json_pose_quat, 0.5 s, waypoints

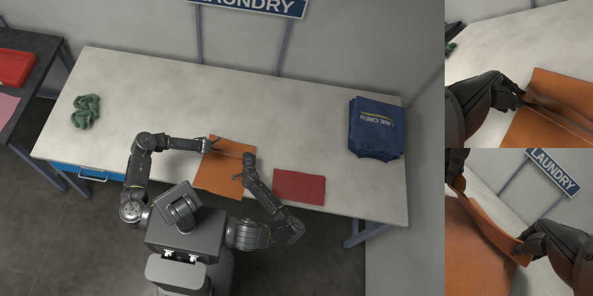R 550 -165 861, 45 8 -89, 88 16 46, 0, tips 14 33 106, 19 47 107, 4 44 107, -11 38 103, -23 40 92. L 570 39 861, 6 -33 -94, -65 -73 21, 0, tips 12 -37 105, 23 -42 105, 3 -38 104, -10 -38 102, -23 -40 92. Base. Camera -220 -154 2467, 45 6 -89, 18 -98 2
{"right": {"position": [0.550, -0.165, 0.861], "rotation": [0.149, 0.624, 0.745, 0.181], "gripper": 0.000, "thumb": [0.014, 0.033, 0.106], "index": [0.019, 0.047, 0.107], "middle": [0.004, 0.044, 0.107], "ring": [-0.011, 0.038, 0.103], "little": [-0.023, 0.040, 0.092]}, "left": {"position": [0.570, 0.039, 0.861], "rotation": [0.146, 0.925, -0.340, 0.088], "gripper": 0.000, "thumb": [0.012, -0.037, 0.105], "index": [0.023, -0.042, 0.105], "middle": [0.003, -0.038, 0.104], "ring": [-0.010, -0.038, 0.102], "little": [-0.023, -0.040, 0.092]}, "base": [0.000, 0.000, 0.000]}

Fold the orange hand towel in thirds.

{"right": {"position": [0.532, -0.164, 0.841], "rotation": [0.166, 0.621, 0.740, 0.198], "gripper": 0.001, "thumb": [0.016, 0.064, 0.093], "index": [0.016, 0.027, 0.099], "middle": [0.004, 0.033, 0.102]}, "left": {"position": [0.553, 0.044, 0.840], "rotation": [0.144, 0.926, -0.339, 0.086], "thumb": [0.015, -0.057, 0.096], "index": [0.017, -0.031, 0.101], "middle": [0.004, -0.035, 0.103]}}
